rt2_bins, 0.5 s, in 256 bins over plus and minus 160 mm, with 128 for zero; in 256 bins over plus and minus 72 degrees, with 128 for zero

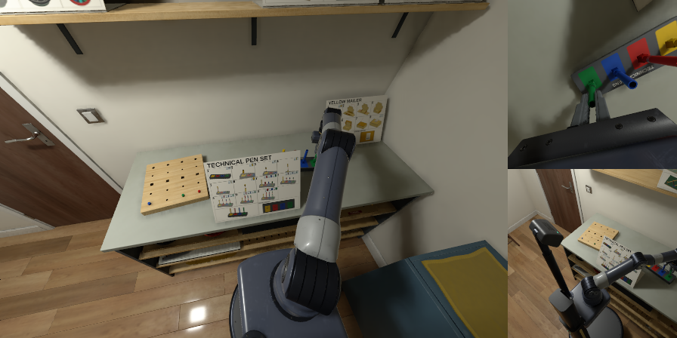R 647 -331 939, 0 0 -100, 30 95 0, 13. Base. Head -9 49. Camera 19 139 1598, 64 -11 -76, -16 -99 0

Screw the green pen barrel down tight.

0 128 128 128 128 128 128 191 128 128 128 128 128
